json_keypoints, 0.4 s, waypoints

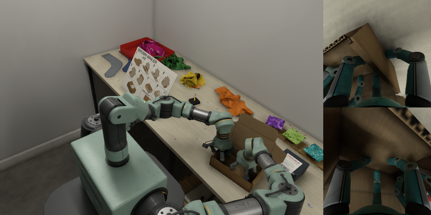R 629 -88 23, 27 22 -94, -19 97 17, 41, tips 0 -26 146, 25 23 148, -23 13 146. L 594 10 18, 9 -11 -99, -16 98 -12, 20, tips 0 28 136, 3 -10 134, -11 -10 132. Base. Camera -150 -433 984, 48 61 -63, 80 -60 3
{"right": {"points": [596.5, -114.2, 135.2, 634.4, -117.5, 17.3, 622.9, -58.2, 27.9], "thumb": [0.0, -25.8, 146.5], "index": [24.5, 22.9, 147.5], "middle": [-23.1, 13.4, 146.3]}, "left": {"points": [582.6, 23.0, 137.0, 590.5, 29.2, 15.7, 596.6, -9.6, 20.6], "thumb": [0.0, 28.3, 136.4], "index": [3.1, -9.6, 133.6], "middle": [-11.5, -9.6, 131.8]}, "base": [0.0, 0.0, 0.000]}

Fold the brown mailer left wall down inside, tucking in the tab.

{"right": {"points": [596.6, -116.0, 124.7, 634.7, -124.5, 5.6, 621.1, -54.6, 18.1], "thumb": [0.0, -37.9, 149.9], "index": [30.7, 22.4, 149.0], "middle": [-23.3, 13.6, 146.4]}, "left": {"points": [584.6, 18.0, 132.5, 588.6, 42.7, 9.4, 600.3, -29.9, 17.4], "thumb": [0.0, 40.4, 143.5], "index": [30.5, -20.3, 131.0], "middle": [-26.7, -16.3, 131.8]}}
